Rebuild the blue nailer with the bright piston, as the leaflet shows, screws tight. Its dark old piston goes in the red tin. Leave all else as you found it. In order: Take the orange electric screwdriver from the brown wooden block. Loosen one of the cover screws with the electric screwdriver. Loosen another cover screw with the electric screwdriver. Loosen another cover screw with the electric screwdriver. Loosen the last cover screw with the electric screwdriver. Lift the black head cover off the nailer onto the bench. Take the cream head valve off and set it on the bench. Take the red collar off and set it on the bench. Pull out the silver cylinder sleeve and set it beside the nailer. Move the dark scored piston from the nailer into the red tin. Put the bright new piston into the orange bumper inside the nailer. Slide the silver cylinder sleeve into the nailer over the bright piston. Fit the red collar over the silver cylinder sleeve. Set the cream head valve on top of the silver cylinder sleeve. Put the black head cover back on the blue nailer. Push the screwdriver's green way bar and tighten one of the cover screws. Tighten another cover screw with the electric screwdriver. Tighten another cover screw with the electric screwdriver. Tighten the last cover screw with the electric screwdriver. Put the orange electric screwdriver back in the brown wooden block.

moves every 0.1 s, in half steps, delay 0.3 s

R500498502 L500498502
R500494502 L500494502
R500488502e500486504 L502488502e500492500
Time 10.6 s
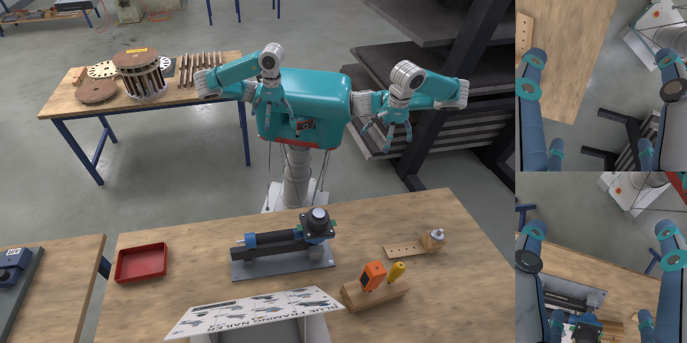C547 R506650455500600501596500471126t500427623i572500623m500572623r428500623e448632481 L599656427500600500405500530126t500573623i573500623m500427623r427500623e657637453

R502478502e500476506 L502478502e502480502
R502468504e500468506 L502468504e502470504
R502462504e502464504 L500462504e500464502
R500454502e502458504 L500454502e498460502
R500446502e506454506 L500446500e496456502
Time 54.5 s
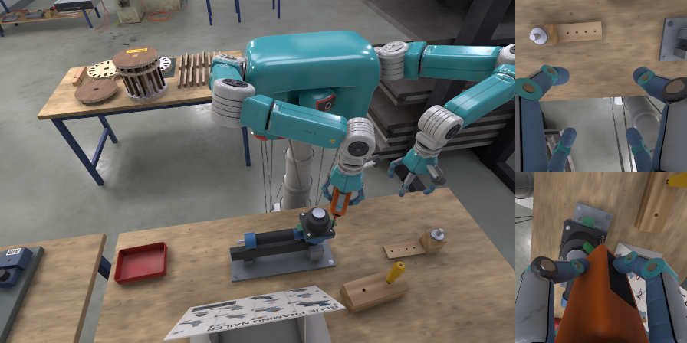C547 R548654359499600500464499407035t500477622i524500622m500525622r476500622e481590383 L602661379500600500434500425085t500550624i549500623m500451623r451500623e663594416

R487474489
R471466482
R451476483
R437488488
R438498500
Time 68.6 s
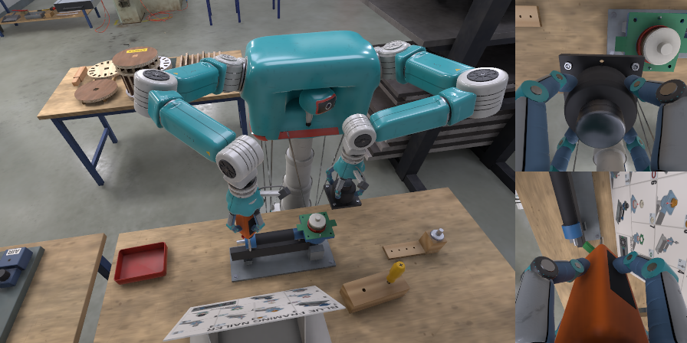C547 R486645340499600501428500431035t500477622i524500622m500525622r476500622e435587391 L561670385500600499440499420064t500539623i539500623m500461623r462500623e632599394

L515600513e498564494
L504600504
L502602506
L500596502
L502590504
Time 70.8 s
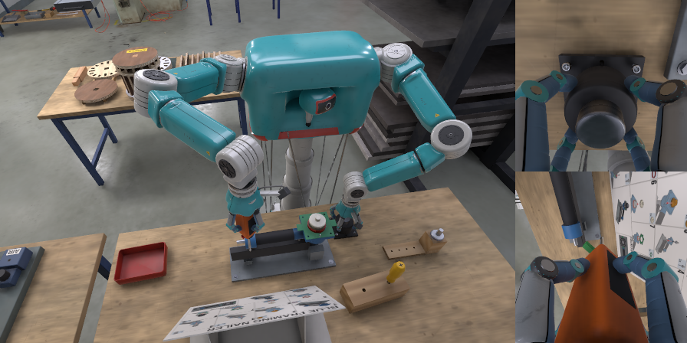C547 R486645340499600500428500431035t500477622i524500622m500525622r476500622e435587391 L569731392500600500439500421064t500539623i539500623m500461623r462500623e629636396

Li474501492m502525492r525501492
Li474501492m502525492r525501492
Li474501492m502525492r525501492
L500498502t500487497i481501496m501518496r518501496
Lt500496499i494500499m500506499r505500499
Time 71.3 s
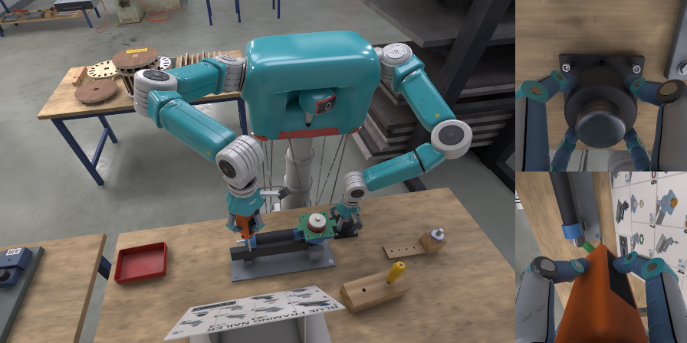C547 R486645340499600500428500431035t500477622i524500622m500525622r476500622e435587391 L569731392500600500439500421064t500539623i539500623m500461623r462500623e629636396

Lt500501500i501500500m500499500r499500500
Lt500502500i502500500m500498500r498500500
Lt500503500i503500500m500497500r497500500
Lt500504500i504500500m500496500r496500500
Lt500504500i504500500m500496500r495500500
hold
Li501500500r498500500
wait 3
L500470502t500495500i495500500m500505500r505500500
L500440502
L500418502t500495500i495500500m500505500r505500500
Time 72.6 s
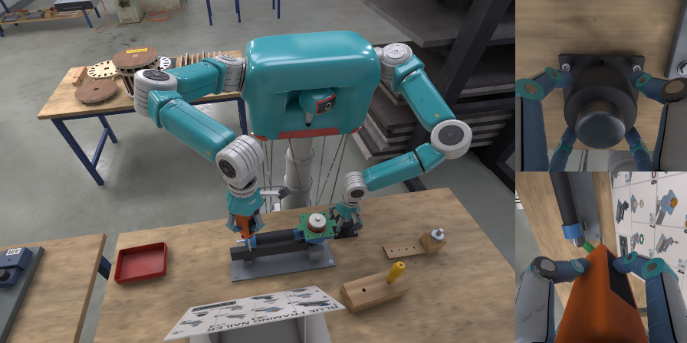C547 R486645340499600500428500431035t500477622i524500622m500525622r476500622e435587391 L569731392500600500439500421077t500546623i546500623m500455623r455500623e629636396

L500406502t500498500
L498400502t500492499i488500498m500512498r512500498
L498398500t500497500i495500500m500505500r505500500e508426495
L494398498t500500501i501500500m500499500r499500500e504426496
L488400495500498500500t500503501
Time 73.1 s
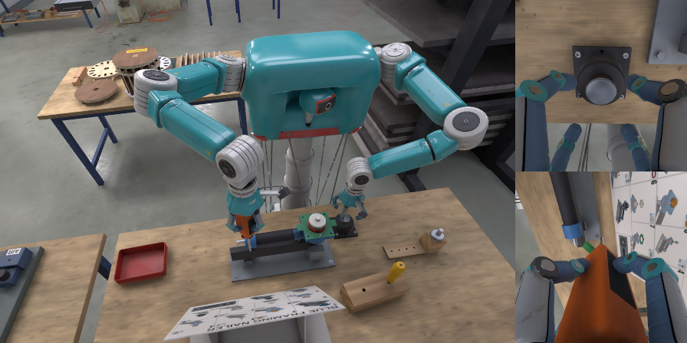C547 R486645340499600500428500431035t500477622i524500622m500525622r476500622e435587391 L569709392500600500439500421063t500538623i538500623m500462623r462500623e634622394

L475406484t500502500
L462414473
L444428462
L433446454
L425462449
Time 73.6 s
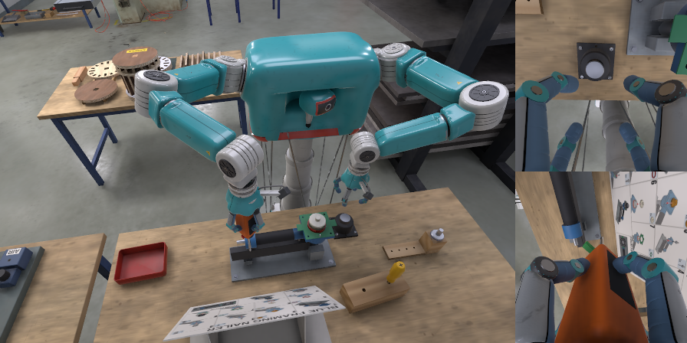C547 R486645340499600500428500431035t500477622i524500622m500525622r476500622e435587391 L564684388500600500440500420064t500539623i538500623m500462623r462500623e632605393

L421476447
L421494445
L427510449
L448536465
L473558482
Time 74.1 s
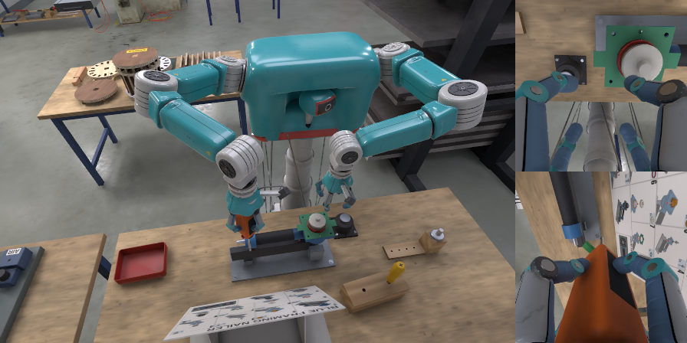C547 R486645340499600500428500431035t500477622i524500622m500525622r476500622e435587391 L544675374500600501440501420064t500539623i539500623m500462623r462500623e613604389

L490558493
L498542500
L502520502
hold
hold
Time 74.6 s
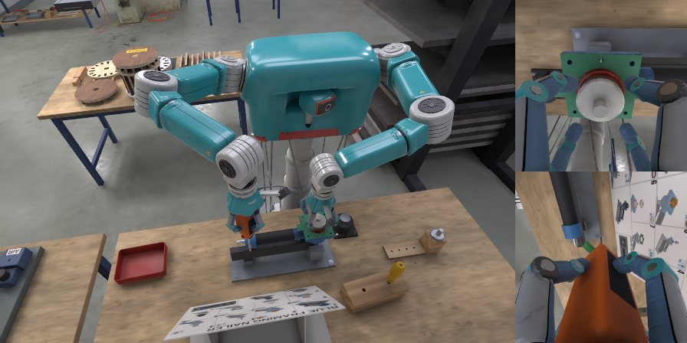C547 R486645340499600500428500431035t500477622i524500622m500525622r476500622e435587391 L536688368500600501440500420064t500539623i539500623m500462623r461500623e602613389

Lt500496500i496500500m500504500r504500500
Lt500495500
Lt500495500i496500500m500504500r504500500
Lt500495500i496500500m500504500r504500500
Lt500495500i496500500m500504500r504500500
Lt500495500i496500500m500504500r504500500
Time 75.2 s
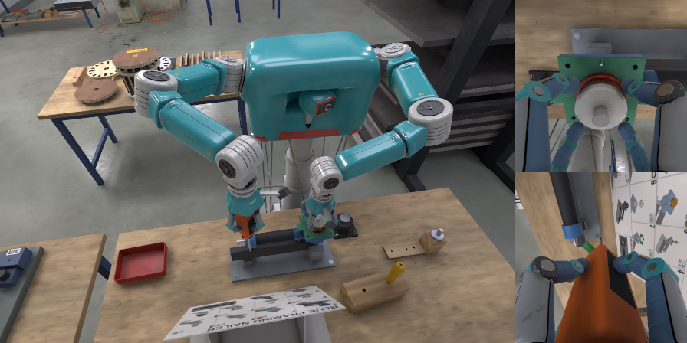C547 R486645340499600500428500431035t500477622i524500622m500525622r476500622e435587391 L536689368500600500440500420056t500535623i535500623m500465623r465500623e603614389

Lt500495500i496500501m500504501r504500501
Lt500501500i496500501m500499501r504500501
Lt500498500i499500500m500501500r501500500
Lt500493498i493500498m500509498r507500498
Lt500488496i486500495m500515495r513500495
Lt500487495i483500494m500518494r517500494
Lr516500494
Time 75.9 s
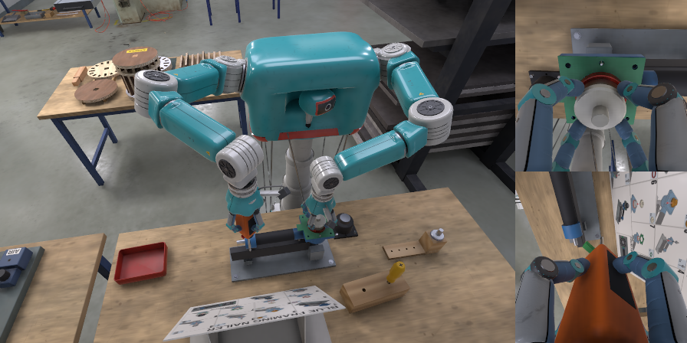C547 R486645340499600500428500431035t500477622i524500622m500525622r476500622e435587391 L536689368500600500440500420047t500529623i531500623m500469623r470500623e603614389

hold
Lm500517494
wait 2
L500478504
L506460504
L523456510
L547462517
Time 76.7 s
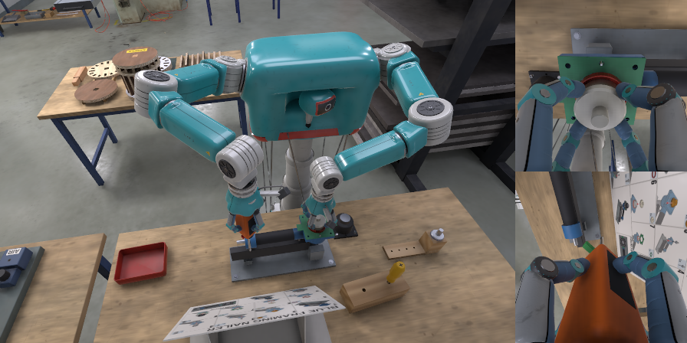C547 R486645340499600501428500431035t500477622i524500622m500525622r476500622e435587391 L536687368500600500440500420046t500529623i530500623m500469623r471500623e603613389

L572484527
L590508532
L598524536
L598530536
L600532537
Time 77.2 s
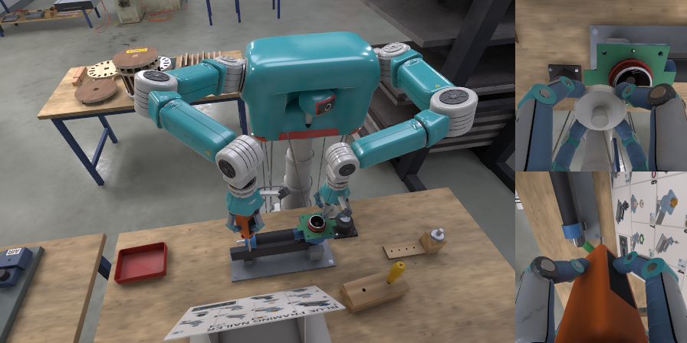C547 R486645340499600500428500431035t500477622i524500622m500525622r476500622e435587391 L551682373500600500440500420046t500529623i530500623m500469623r471500623e619607390

L600532537
L598532536
L598534536
L596542536e569510545
L592550534500500498500e561514544
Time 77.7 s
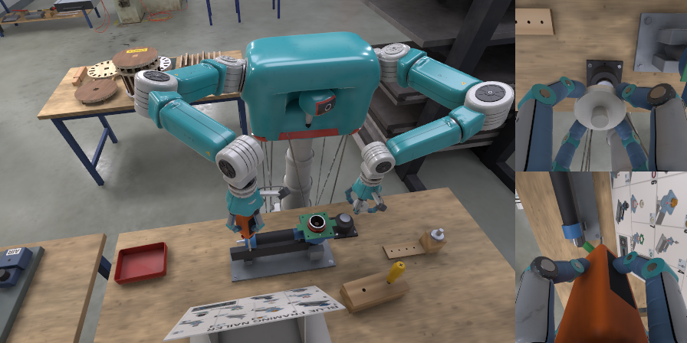C547 R486645340499600501428500431035t500477622i524500622m500525622r476500622e435587391 L581692383500600500440499420046t500529623i530500623m500469623r471500623e644609398

L582562531e552524539
L572574527
L555586522
L537594514
L519592509500502500500
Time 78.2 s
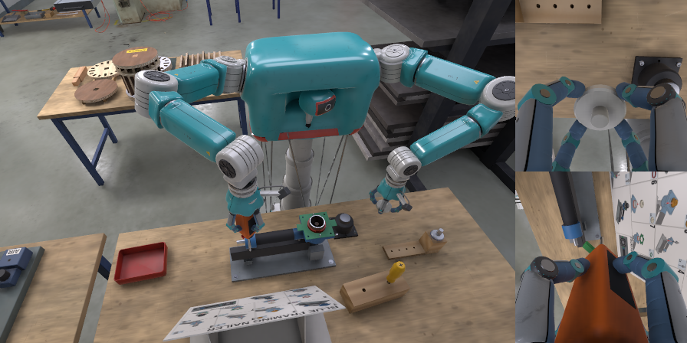C547 R486645340499600501428500431035t500477622i524500622m500525622r476500622e435588391 L602708390500600500440500420046t500529623i530500623m500469623r471500623e660615410

L508582505
L502568502e480544493
L500554502
L500536502
L502524504
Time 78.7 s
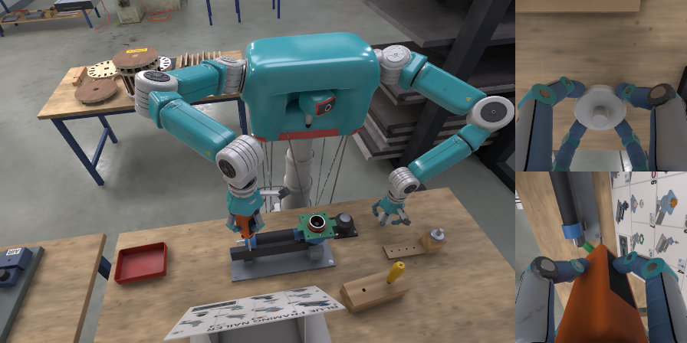C547 R486645340499600500428500431035t500477622i524500622m500525622r476500622e435587391 L607732392500600500439500421046t500529623i530500623m500469623r471500623e659630411

hold
L500500502
hold
hold
L500498502
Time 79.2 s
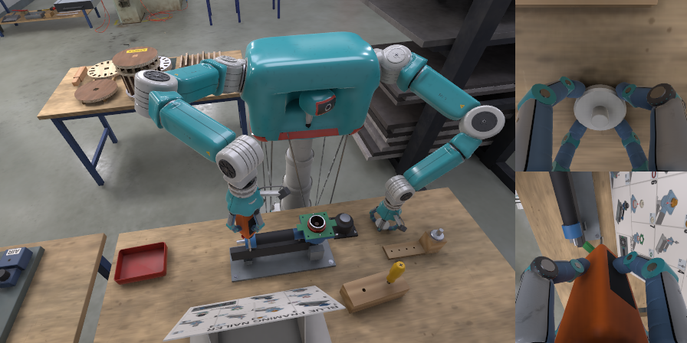C547 R486645340499600500428500431035t500477622i524500622m500525622r476500622e435587391 L607738392500600500439500420046t500529623i530500623m500469623r471500623e657635411

L500502502
L500504502
L500496502
Rt500530481m501457464r542500467
hold
hold
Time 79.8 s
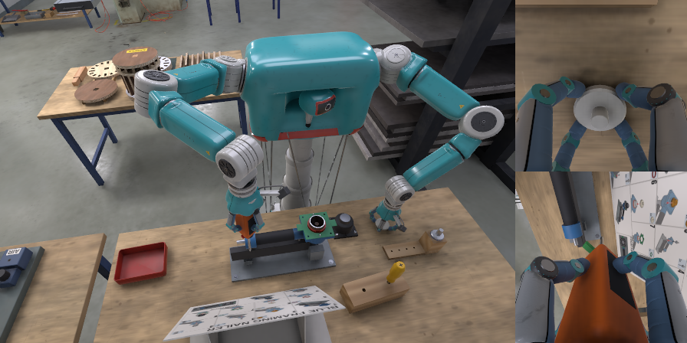C547 R486645340499600500428500431035t500477622i524500622m500525622r476500622e435587391 L607738392500600500439500420046t500529623i530500623m500469623r471500622e657635411

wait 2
Lt500493498i489500497m500511497r510500497
Lt500498499i497500499m500503499r502500499
Lt500501500i501500500m500499500r499500500
Lt500502500i502500500m500498500r498500500
Lt500503500i503500500m500497500r497500500
Lt500506500i505500500m500495500r495500500
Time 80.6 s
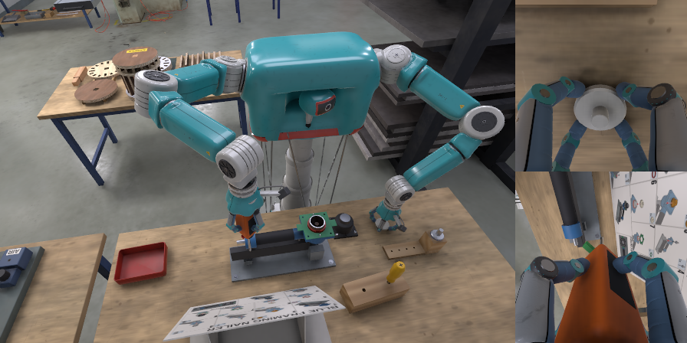C547 R486645340499600500428500431035t500476622i524500622m500525622r476500622e435587391 L607738392500600500439500420049t500530623i532500623m500468623r469500623e657635411

Lt500510500i509500500m500491500r491500500
Lm500493500
hold
hold
L500488502
L500460502
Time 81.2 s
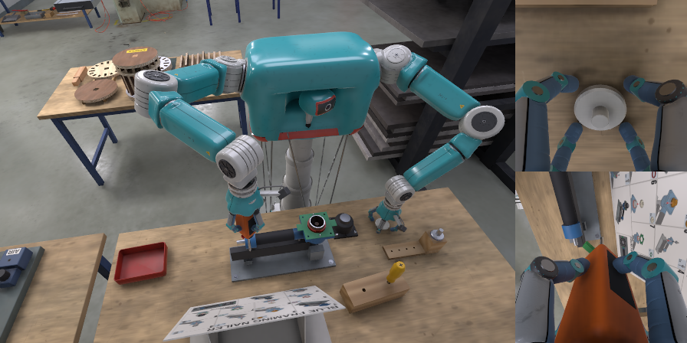C547 R486645340499600500428500431035t500476622i524500622m500525622r476500622e435587391 L607738392500600500439500420068t500540623i540500623m500459623r460500623e657635411

L500430500
L498406500
L492394499e518428503
L482392497e508430499
L468396492e497440492
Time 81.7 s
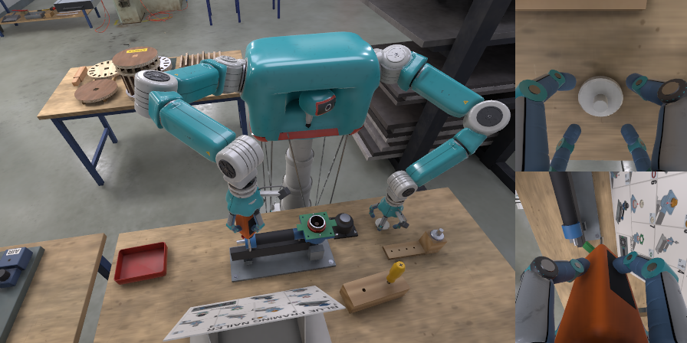C547 R486645340499600500428500431035t500476622i524500622m500525622r476500622e435587391 L607728392500600500439500420069t500541623i541500623m500459623r459500623e661626412

Re500500500 L449406485e477452478
L431418477e462462465
L416432472e445472454
L408446470500498500500e431480449
L402456468
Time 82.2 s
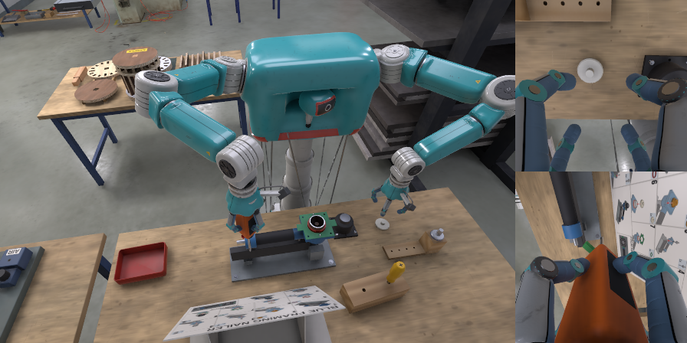C547 R486645340499600500428500431035t500476622i524500622m500525622r476500622e435587391 L599700389500600500439500421069t500541623i541500623m500459623r459500623e658610408

L400460467
L400464467
L400466467
L398468467
L398470467
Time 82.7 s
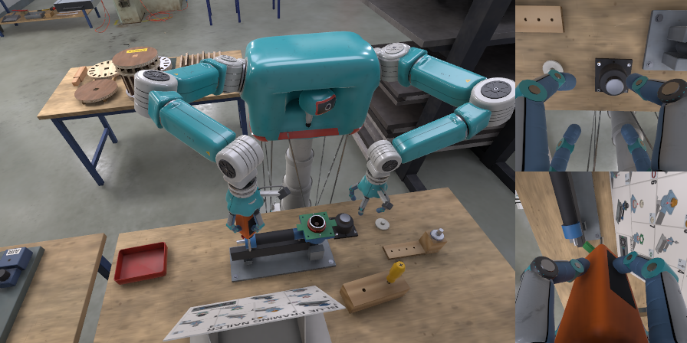C547 R486645340499600500428500431035t500476622i524500622m500525622r476500622e435587391 L573688380500600500440500420069t500541623i541500623m500459623r459500623e636607395

L400476467
L406492470
L429528477
L455556487
L482558495
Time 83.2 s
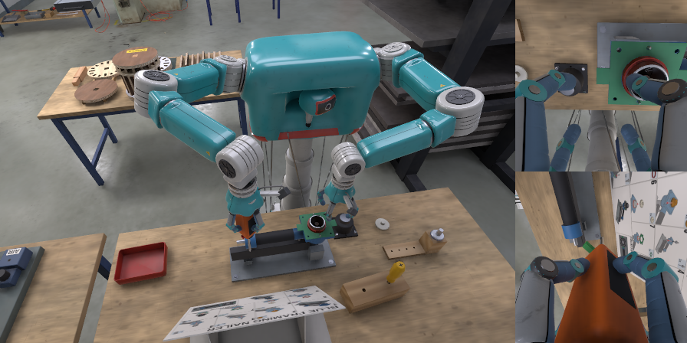C547 R486645340499600500428500431035t500476622i524500622m500525622r476500622e435587391 L545681371500600501440501420069t500541623i541500623m500459623r459500623e610609389

L498542500
L500518502
L500502504
hold
hold
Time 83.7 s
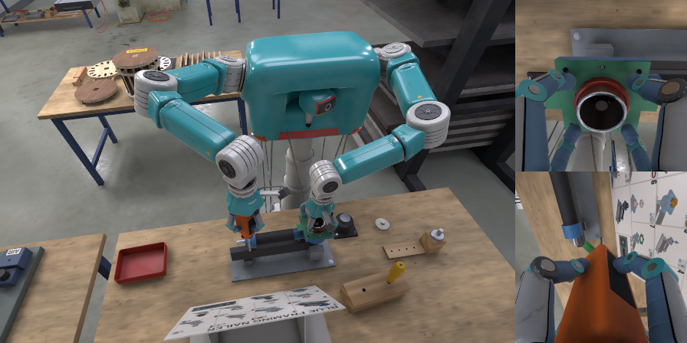C547 R486645340499600500428500431035t500476622i524500622m500525622r476500622e435587391 L536693368500600501440501420069t500541623i541500623m500459623r459500623e602617389

hold
hold
L500498502
hold
L500500502
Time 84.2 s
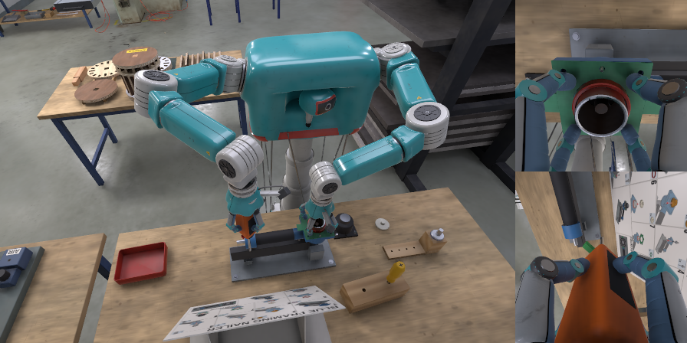C547 R486645340499600500428500431035t500476622i524500622m500525622r476500622e435587391 L536693368500600500440500420069t500541623i541500623m500459623r459500623e602617389

L500498502r499500501
hold
hold
hold
Lr498500500
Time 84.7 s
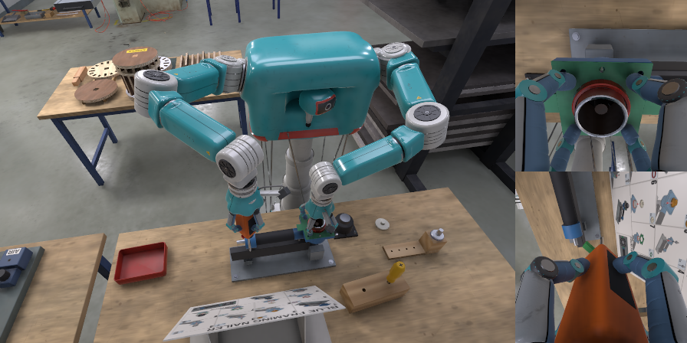C547 R486645340499600500428500431035t500476622i524500622m500525622r476500622e435587391 L536693368500600500440500420069t500541623i541500623m500458623r459500623e602617389

hold
Lt500495500i495500500m500505500r505500500
hold
Lt500495500i495500500m500505500
L502498502t500495500i495500500m500505500r505500500
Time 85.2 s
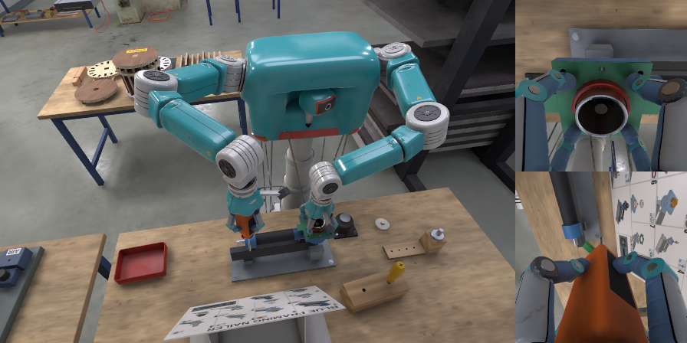C547 R486645340499600500428500431035t500476622i524500622m500525622r476500622e435587391 L536693368500600500440500420069t500541623i541500623m500458623r459500623e602617389

Lt500495500i495500500m500505500r505500500
Lt500495500i495500500m500505500r505500500
Lt500499500i499500500m500501500r501500500
Lt500495498i493500498m500508498r508500498
Lt500490497i486500496m500515496r515500496
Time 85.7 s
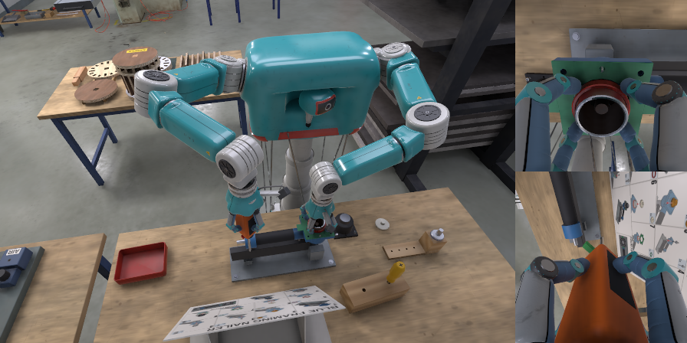C547 R486645340499600500428500431035t500476622i524500622m500525622r476500622e435587391 L536693368500600500440500420056t500534623i535500623m500464623r464500623e602617389

Lt500487496i483500494m500519494r519500494
Li484500495m500517495
hold
Li485500496
hold
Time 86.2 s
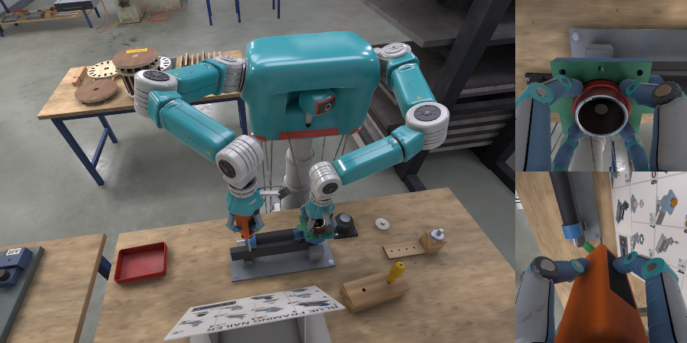C547 R485645340499600500428500431035t500476622i524500622m500525622r476500622e435587391 L536693368500600500440500420053t500533623i533500622m500467623r464500623e602617389

hold
L500484502
L500470502
L500464504
L500466504
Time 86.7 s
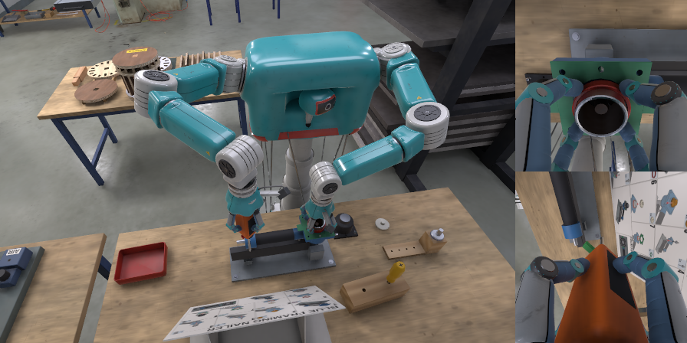C547 R485645340499600500428500431035t500476622i524500622m500525622r476500622e435587391 L536693368500600500440500420053t500533623i532500622m500466623r465500623e602616389

L500478502
hold
L500496502
hold
L500494504
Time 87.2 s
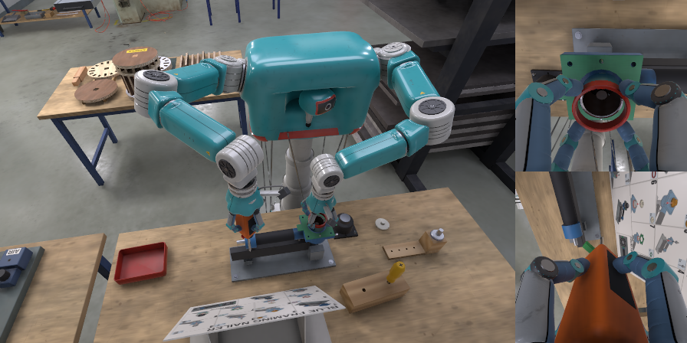C547 R486645340499600500428500431035t500476622i524500622m500525622r476500622e435587391 L536687368500600500440500420053t500533623i533500623m500466623r466500623e603613389

L502480504
L510466505
L531466514
L553476523
L572496531
L586514536
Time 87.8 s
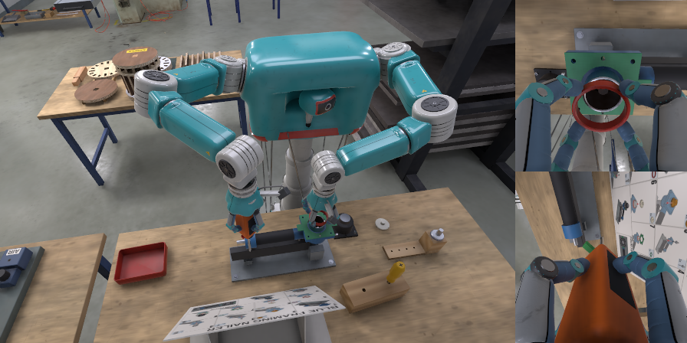C547 R485645340499600500428500431035t500476622i524500622m500525622r476500622e435587391 L539681369500600500440500420053t500533623i533500623m500466623r466500623e607609389

L594524538
L596528538
L596530540
L596530540
L596530540
